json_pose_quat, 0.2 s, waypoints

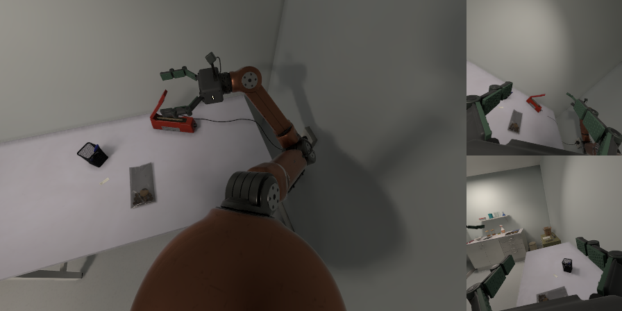R 350 -494 505, 93 36 -7, 36 -93 7, 138. L 556 95 591, 26 -96 -7, -86 -26 43, 138. Camera 42 -67 933, 11 -51 -85, -98 -20 0
{"right": {"position": [0.350, -0.494, 0.505], "rotation": [0.101, -0.714, -0.157, -0.675], "gripper": 0.138}, "left": {"position": [0.556, 0.095, 0.591], "rotation": [0.525, 0.665, -0.305, 0.435], "gripper": 0.138}}

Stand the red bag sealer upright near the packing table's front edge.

{"right": {"gripper": 0.105}, "left": {"gripper": 0.105}}
